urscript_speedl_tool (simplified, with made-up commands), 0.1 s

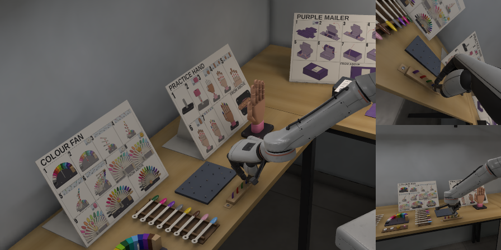R 127 1159 1583, 12 93 36, -74 -16 66, 0, tips 22 57 177, 23 79 178, 9 62 105, -14 57 94, -30 55 84. Base. Camera 1200, -3 51 86, 100 6 0

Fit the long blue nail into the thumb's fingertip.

speedl(in_tool([-0.012, 0.006, -0.034, 0.00, 0.00, 0.00]), a=5)
rq_move(255)
set_thumb([0.006, 0.023, -0.012])
set_index([0.001, -0.029, -0.011])
set_middle([0.003, 0.001, -0.023])
set_ring([0.000, 0.005, -0.015])
set_little([0.007, -0.002, -0.009])
set_base([0.000, 0.000, 0.00])
